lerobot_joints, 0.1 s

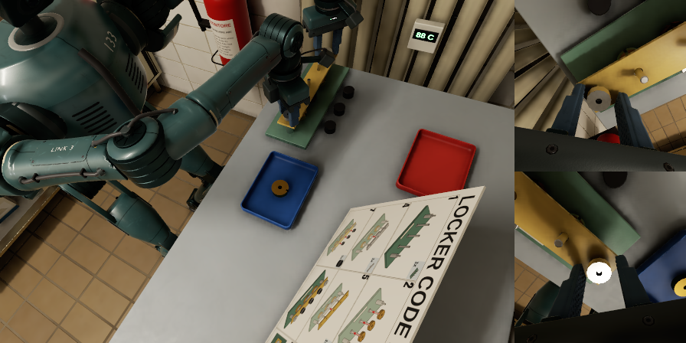R joints 98 -18 -92 59 -82 90 -156, 426 172 78, 1 0 -100, 80 -60 0, 36. L joints 109 71 -105 101 97 -92 162, 434 391 79, -1 0 -100, -72 -69 1, 36. Torso joints 267. Base. Camera 650 -254 655, -33 39 -86, 89 44 -14
{"right_j1.pos": 97.9, "right_j2.pos": -17.6, "right_j3.pos": -91.9, "right_j4.pos": 59.1, "right_j5.pos": -81.5, "right_j6.pos": 90.0, "right_j7.pos": -156.5, "right_grip.pos": 32, "left_j1.pos": 108.8, "left_j2.pos": 71.5, "left_j3.pos": -105.0, "left_j4.pos": 100.6, "left_j5.pos": 96.7, "left_j6.pos": -92.0, "left_j7.pos": 162.1, "left_grip.pos": 32, "t1.pos": 267.5, "forward.pos": 0.0, "left.pos": 0.0, "turn_left.pos": 0.0}

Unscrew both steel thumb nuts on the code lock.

{"right_j1.pos": 98.4, "right_j2.pos": -17.7, "right_j3.pos": -92.6, "right_j4.pos": 59.0, "right_j5.pos": -80.7, "right_j6.pos": 89.6, "right_j7.pos": -133.6, "right_grip.pos": 32, "left_j1.pos": 107.2, "left_j2.pos": 71.6, "left_j3.pos": -103.1, "left_j4.pos": 100.2, "left_j5.pos": 96.8, "left_j6.pos": -92.5, "left_j7.pos": 138.3, "left_grip.pos": 32, "t1.pos": 267.5, "forward.pos": 0.0, "left.pos": 0.2, "turn_left.pos": 0.0}
